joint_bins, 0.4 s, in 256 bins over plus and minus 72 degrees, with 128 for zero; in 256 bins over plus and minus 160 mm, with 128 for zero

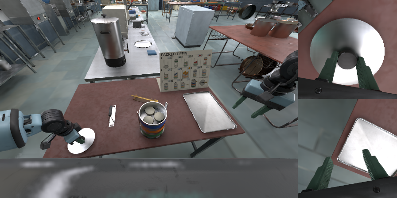R joints 118 80 -96 120 -85 95 -97, 369 -400 246, 0 0 -100, 68 73 0, 58. L joints 98 76 -117 121 70 -63 7, 329 382 25, 1 0 -100, 68 73 0, 35. Torso joints 487. Base. Head 0 49. Camera 131 0 587, 66 0 -75, 0 -100 0

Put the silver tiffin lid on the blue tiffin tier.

128 128 128 128 128 128 128 134 130 130 130 130 130 125 127 59 128 128 128 128 128 128
